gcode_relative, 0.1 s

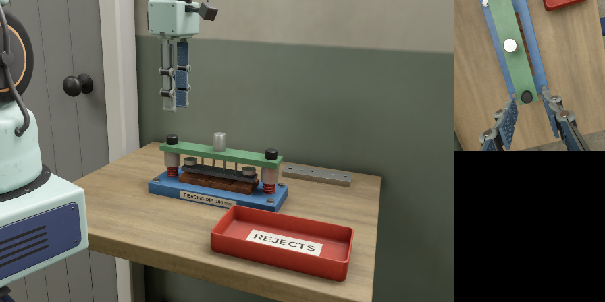R 426 84 196, 0 0 -100, -95 -31 0, 40. Base. Camera -134 -499 355, 74 59 -31, 63 -77 3

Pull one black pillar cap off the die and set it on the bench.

G91 G1 X2.0 Y8.3 Z-5.0
